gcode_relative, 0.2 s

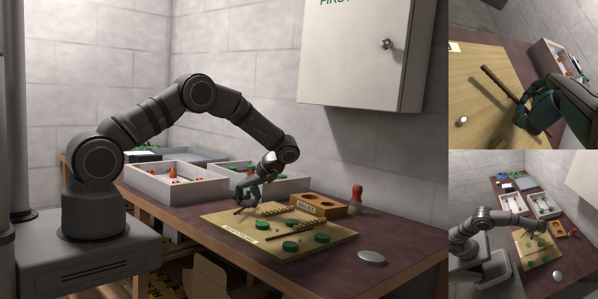R 511 10 848, 6 2 -100, -39 92 0, 0, tips 15 31 90, 16 47 91, 5 38 53. Camera -231 -779 1199, 63 76 -17, 78 -63 6

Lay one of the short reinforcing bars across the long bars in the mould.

G91 G1 X-0.5 Y2.3 Z27.9
